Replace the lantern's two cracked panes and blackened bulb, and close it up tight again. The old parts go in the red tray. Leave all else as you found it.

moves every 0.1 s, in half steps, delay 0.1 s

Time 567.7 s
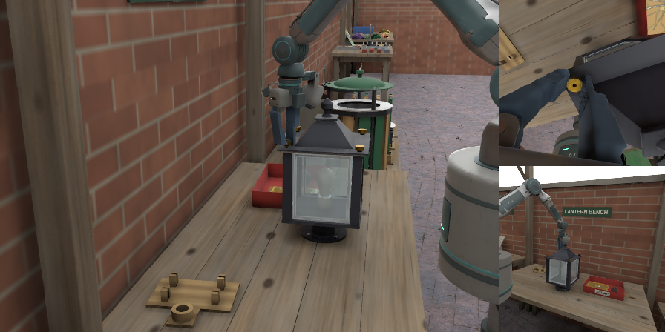C517 R525602617500600500576500565023e584475576

hold
R505498494500528503500
R507498488500560503500
R509498484499594502500
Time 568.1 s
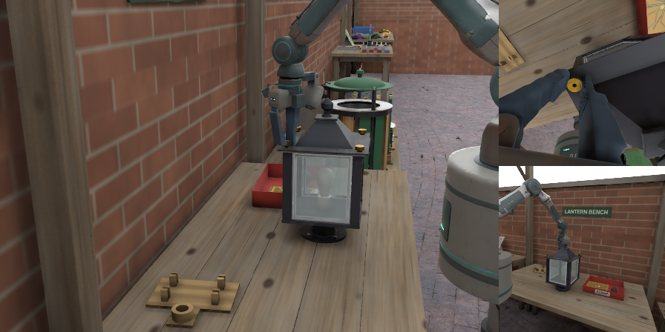C517 R525602617500600500584500555023e585474576

R506498481497612501500
R505498480498622499500
R500498480498624500500
R496498480496624500500
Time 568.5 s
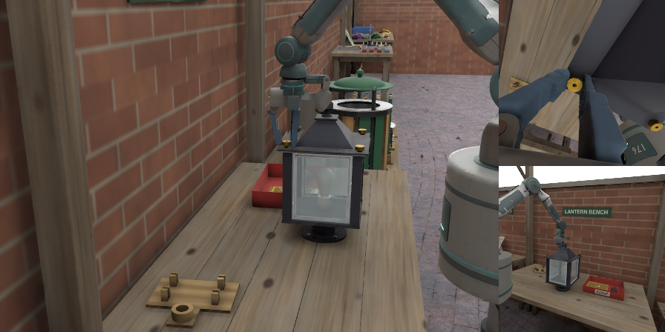C517 R526602615500600501598500480023e585473574

R494498481496624501500
R491498484497624502500
R488498487499624501500
R487500491499626502500
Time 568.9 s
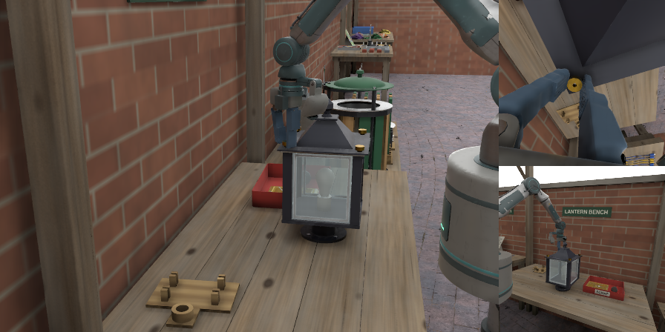C517 R525602613500600501548500412023e584474573

R486500492499626502500
R487500496500624502500
R486500499498624502500
R488500503499624502500
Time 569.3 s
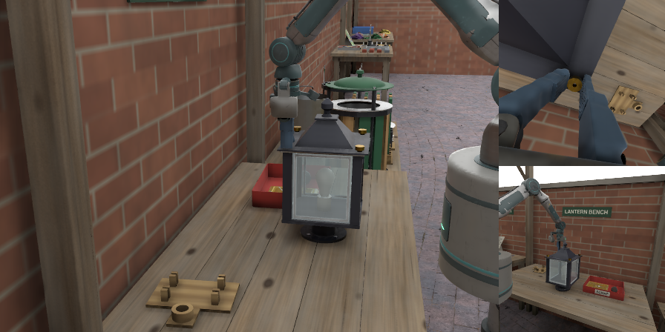C517 R523602612501600501474501403023e583474573

R489500506499626503500
R491500508500626503500
R496500509500624503500
R498500510500624500500
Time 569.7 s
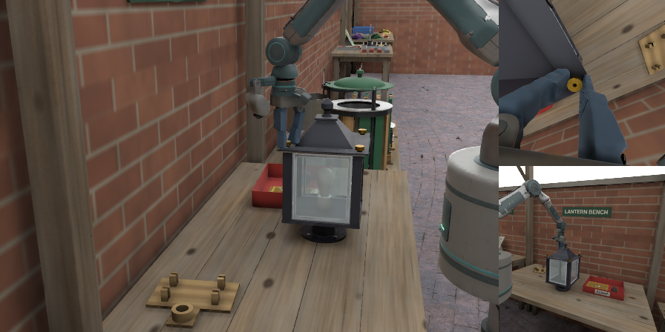C517 R521602614501600500405500468023e582476575

R502500511500626500500
R504500510500626500500
R508500510500626502500
R511500508500624500500
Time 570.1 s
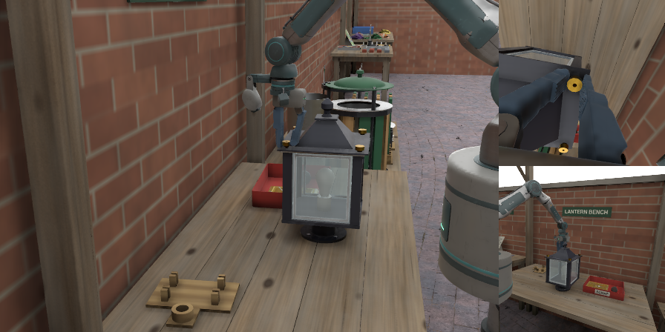C517 R521602616500600499414501552023e582477576

R514500505500624500500
R516500503500624500500
R516500499498622499500
R515500498498606499500
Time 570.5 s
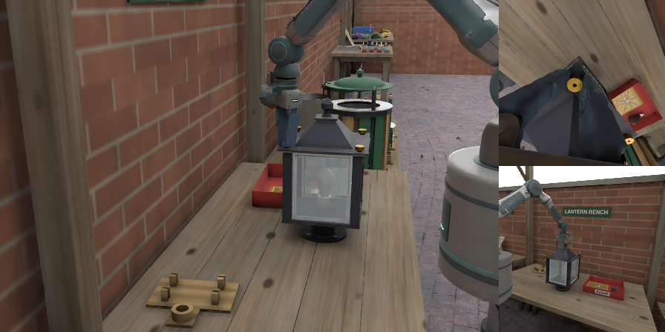C517 R522602618499600500484500599022e584476576

R514500495498584498510
R509500495500548498500
R507500494499518498500
hold
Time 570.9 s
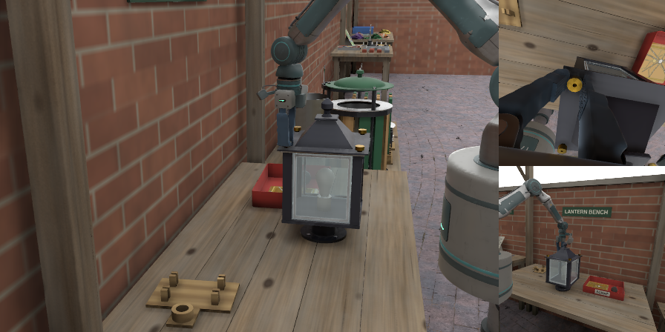C517 R524602618499600500532500595023e584475576

R503498497499494498500
R500496500500470500500
R495496504500440500500
R490498503500410500500
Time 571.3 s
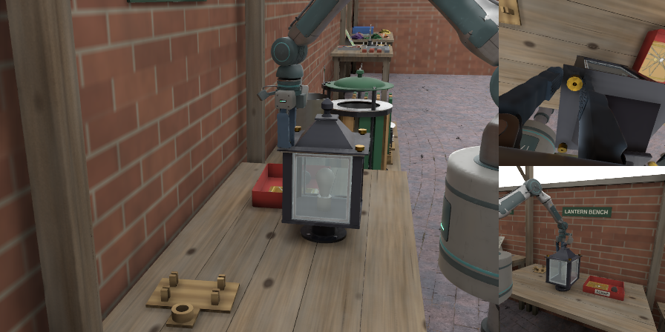C517 R524602618500600500527500596033e584475577

R488498498500388500500
R486498494502378500500
R488496491502376500500
R491498487502376501500
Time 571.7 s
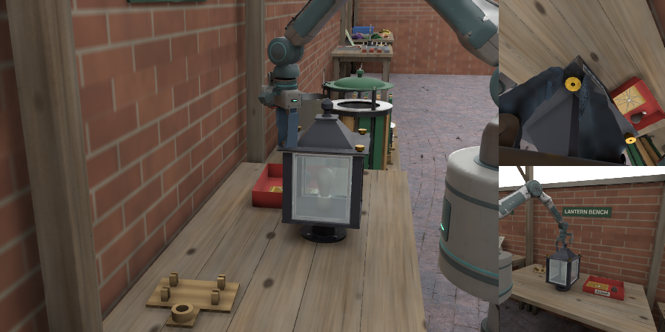C517 R521602618500600500447500585033e582477577

R492498484500374500500
R496498483500374500500
R498498483500376500500
R502496483500376500500
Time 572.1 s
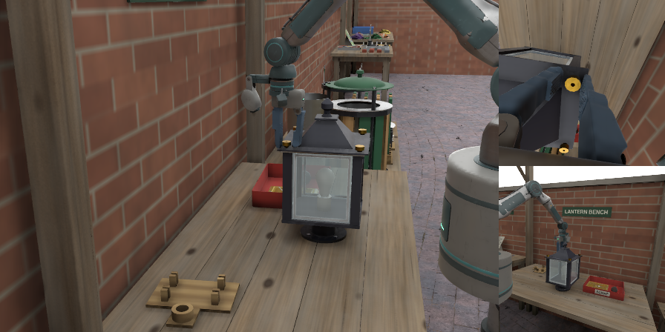C517 R520603615501600500401501513033e581477575

R505496482502376500500
R507498483502376500500
R511498485500376500500
R514498488500376500500
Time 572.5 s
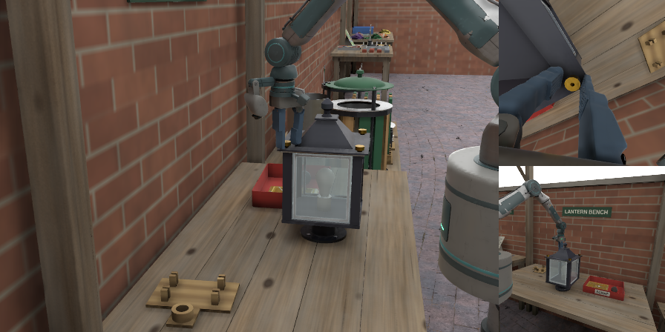C517 R520602613500600501419501441033e582476574

R516498491500376500500
R518498495502376499500
R516498497502376499500
R516496501500374500500
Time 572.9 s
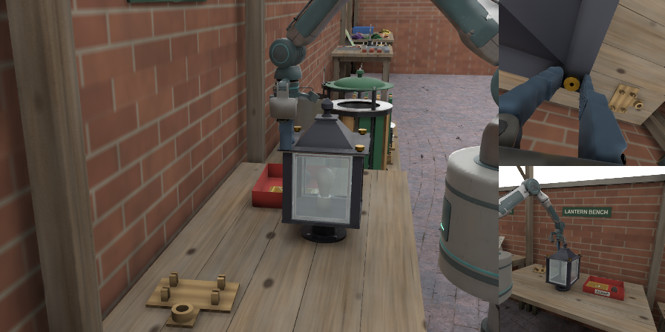C517 R523603611500600501504501400033e584474573

R518498504500374498500
R516498508501376498500
R512498510503376499500
R508496511501376501500
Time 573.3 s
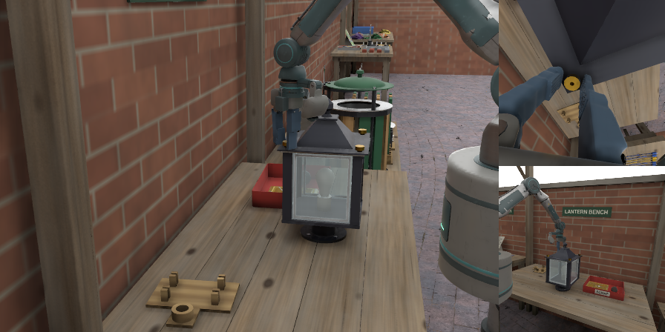C517 R526603613500600500579500439033e585473574

R506496513500376500500
R503498514502376499500
R499500512502378500500
R497498508502394500500
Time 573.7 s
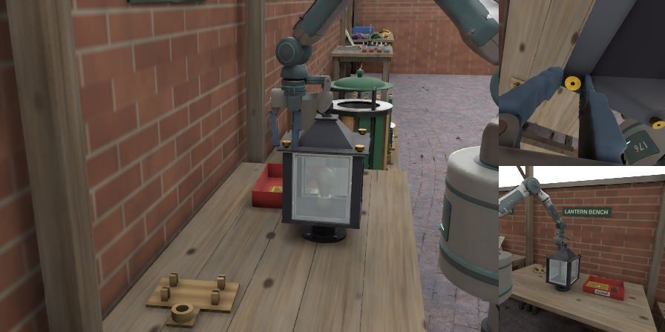C517 R527603615500600500599500510033e585474575

R494496504500418500487
R495496502502452501500
R497498498
hold
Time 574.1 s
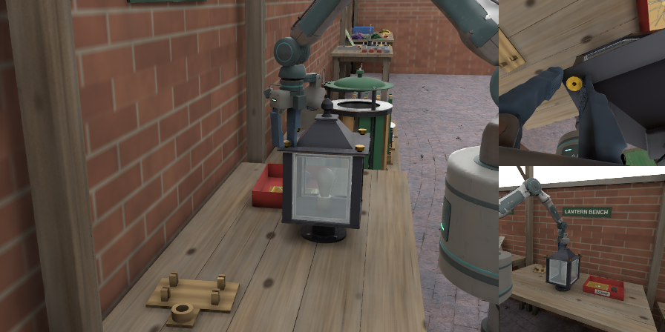C517 R526603617500600500576500565028e585475576

R501498496500500500500
hold
R501498496500500500495
hold
hold
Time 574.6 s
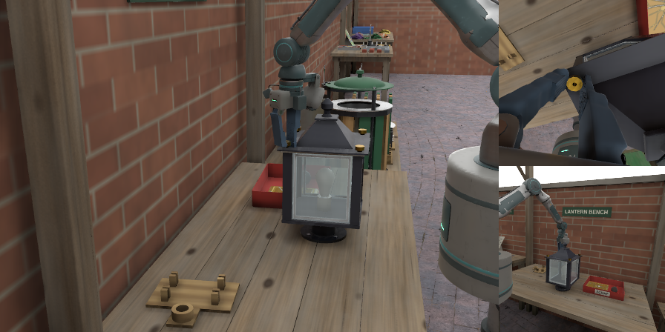C517 R526603617500600500576500565024e585475576

hold
R502496494499530502500
R502496491499562502500
R504496488499594502500
R503496486498612499500
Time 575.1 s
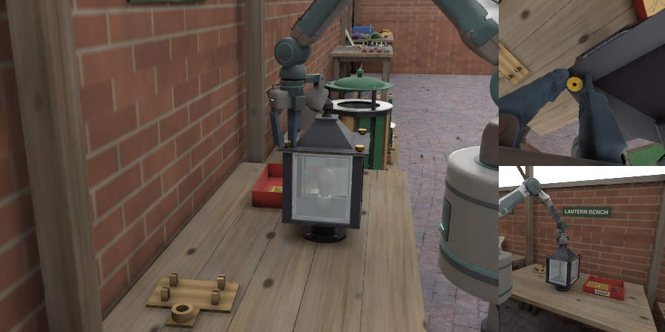C517 R526603616499600501594500533024e585474575

R501496485498622499500
R498496486498624502500
R497496486498624502500
R493496485498624501500
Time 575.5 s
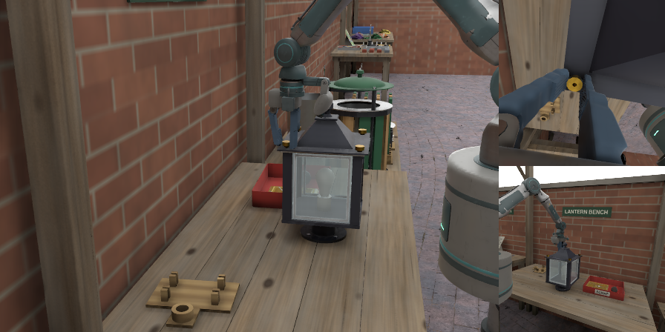C517 R526603614500600500586500450023e585474574

R493496488498624501500
R490496490499624501500
R490496493499624502500
R490496494499624502500
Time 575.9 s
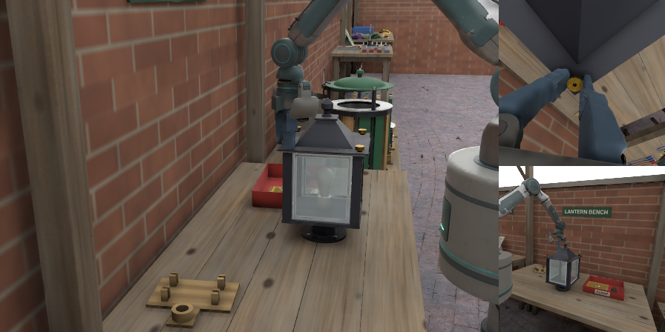C517 R524603612501600500517500402023e583474574

R488496498500624502500
R490496498498626502500
R490496503499626502500
R493496504498624501500
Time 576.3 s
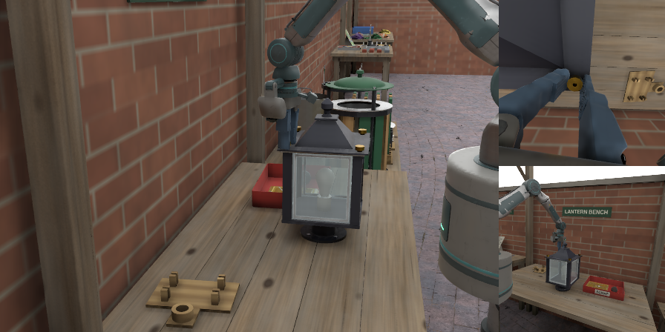C517 R521603613501600500435500424023e582475574

R494496505500624500500
R497496508500624500500
R498496508499626502500
R502496509500626502500
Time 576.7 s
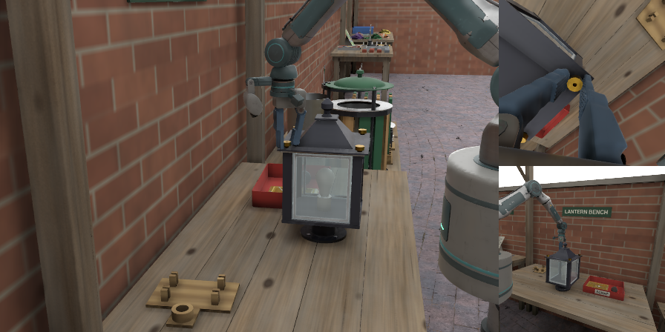C517 R520603615501600500401501489023e582476575

R504496508500624500500
R508496506500624500500
R509496505500624500500
R511496504500626500500
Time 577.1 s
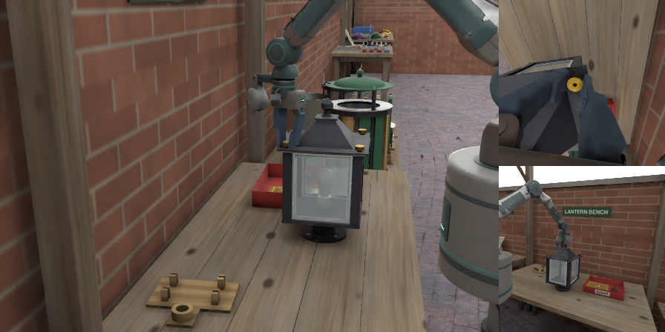C517 R521603617500600499428500569023e582477576

R513496500500626500500
R513496497500622500500
R511496497498604499500
R510496494498582500510
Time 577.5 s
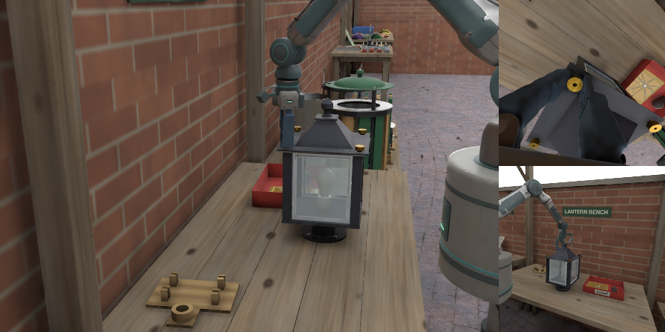C517 R524603618500600500513500599023e584476577

R505496495500548500500
hold
R501496497500502500500
R501496497500494500500
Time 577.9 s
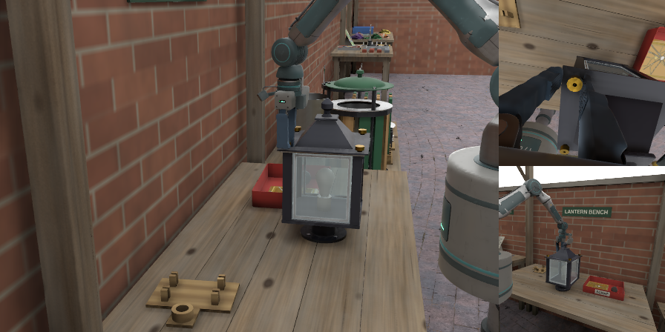C517 R524603618500600500534500594033e584475576

R500496500500470500500
R497498503500440500500
R490498503500410500500
R488498498500388500500
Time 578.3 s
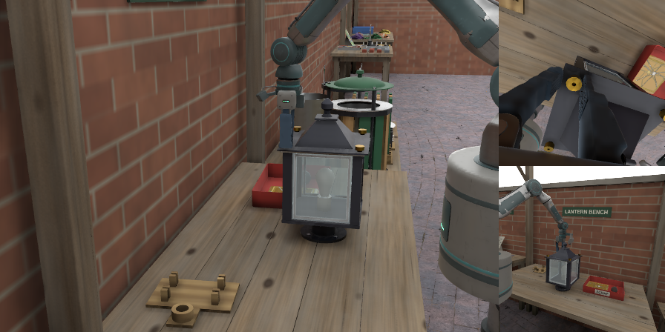C517 R523603619500600499497501600033e583476577

R486496494502378500500
R488496489502376500500
R491496487502374501500
R492498484500374500500
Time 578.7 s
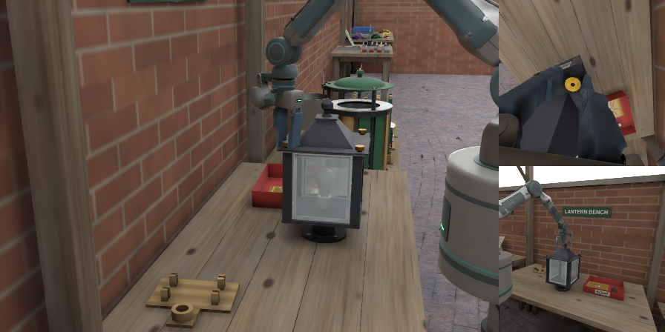C517 R520603617500600500422500563033e582477576

R495498484502376499500
R498498483502376499500
R504496483500376500500
R507496482500376500500
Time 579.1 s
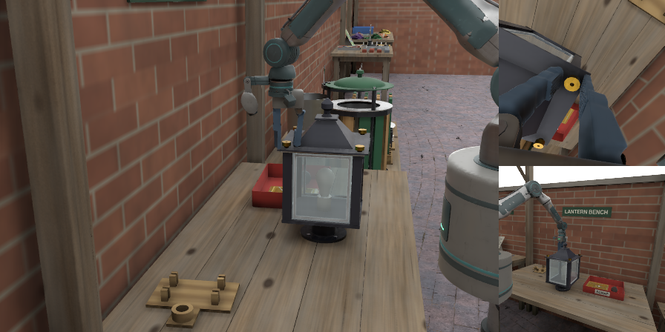C517 R520603614501600500402501481033e581477575

R507496483500376500500
R509498484500376500500
R514498488500376500500
R516498491500376500500
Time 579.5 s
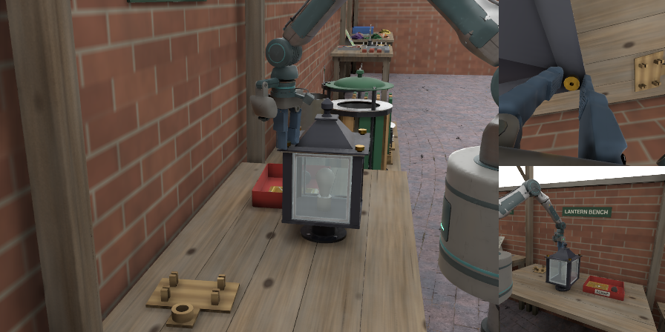C517 R521603612500600500451500413033e582475573

R518496495500376500500
R518496499502376499500
R516496503502374500500
R516498504502374500500
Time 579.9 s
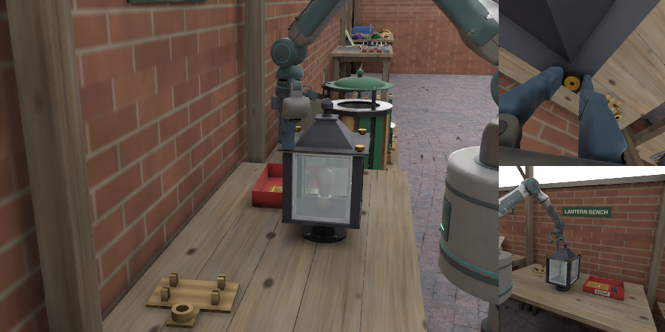C517 R524602612500600501536501407033e584473573

R514498508500376500500
R512498510501376498500
R510496513501376499500
R506496513502376499500
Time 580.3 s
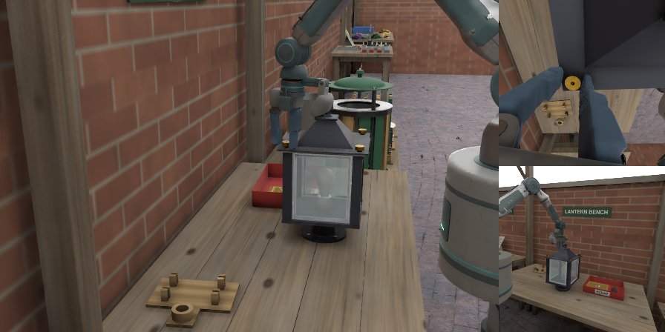C517 R527603614500600500595500467033e585473574

R502496512502376499500
R499498512502378500500
R497498508500394500500
R494498504500418500487
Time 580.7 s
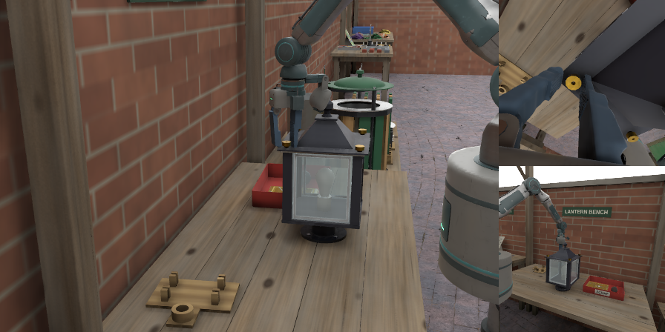C517 R526602617500600500588500547033e585474576

R495498502502452501500
R497498498
hold
hold
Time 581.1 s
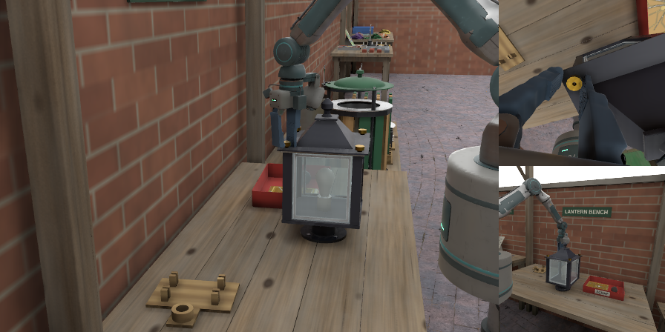C517 R526602617500600500576500565032e585475576

hold
hold
hold
R501496496499500502495
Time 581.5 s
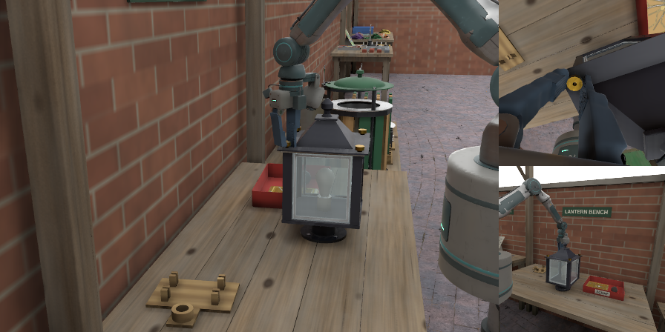C517 R525602617500600500576500565024e585475576

hold
hold
R502496494500530500500
R503496490499562502500
R502496487499594502500
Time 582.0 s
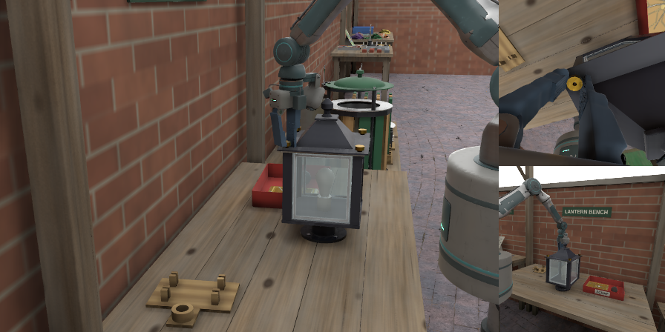C517 R526602617500600500580500560024e585474576

R502496485497612501500
R500496483497622501500
R498498484498624502500
R497498484498626500500
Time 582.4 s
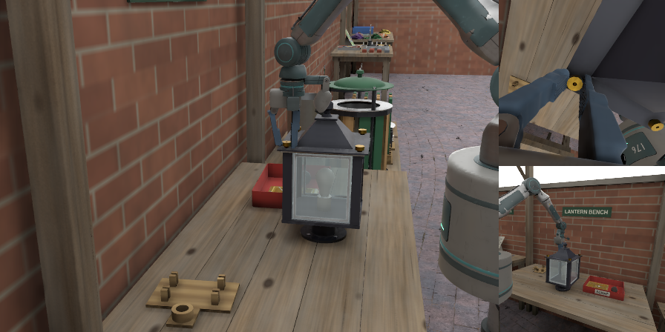C517 R526602615500600500598500481023e585474574

R493498485498626501500
R492498486498626501500
R490498490499624501500
R488498492499624502500
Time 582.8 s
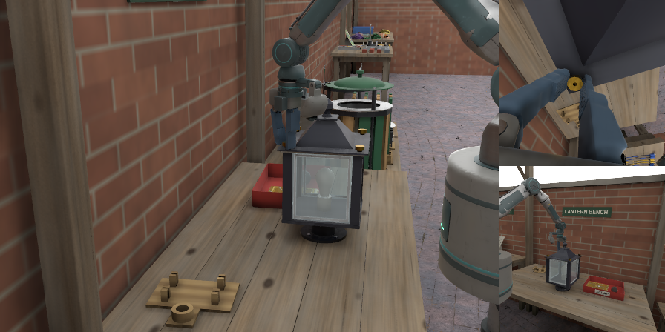C517 R524603613500600501548500412023e584474573

R490498494499626502500
R489498496500626502500
R490498498498626502500
R490498501499626502500
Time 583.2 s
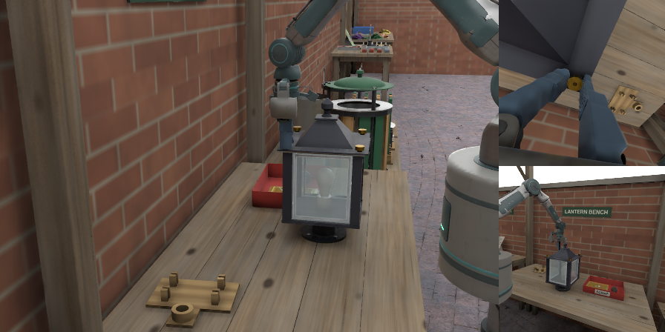C517 R522603613501600501464501407023e582475574

R493498504498626501500
R494498505498626501500
R495498506499626502500
R499498506500626500500
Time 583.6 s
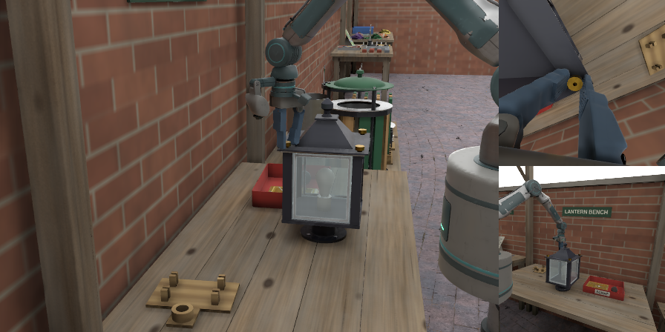C517 R520603614501600500405500468023e582476575

R501498506500626500500
R504498506500626500500
R506498507500626500500
R509498505500626500500
